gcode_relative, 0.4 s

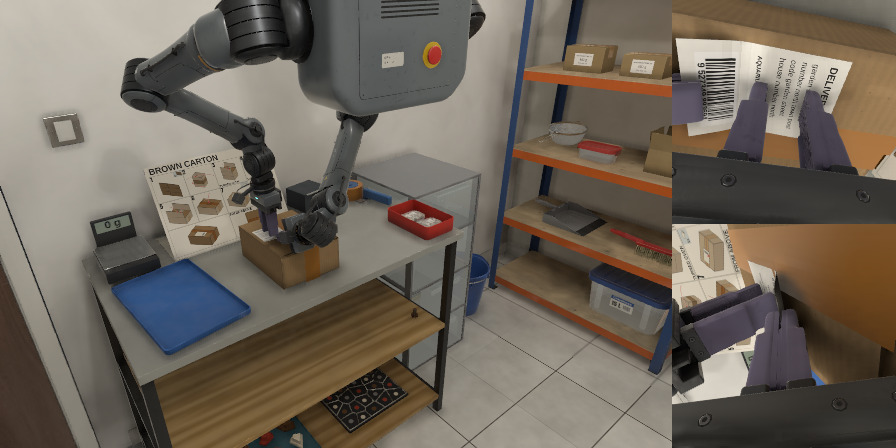R 276 124 123, 89 7 -44, -44 -3 -90, 0. L 346 129 119, 0 -5 -100, 100 7 0, 28. Base. Camera -770 594 714, 76 -47 -44, -54 -84 -3

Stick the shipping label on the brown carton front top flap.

T1 G91 G1 X0.7 Y-0.1 Z0.0 A-0.1 B0.2 C0.2 S13.2
T2 G91 G1 X0.0 Y0.0 Z0.0 A0.0 B0.0 C0.0 S27.9
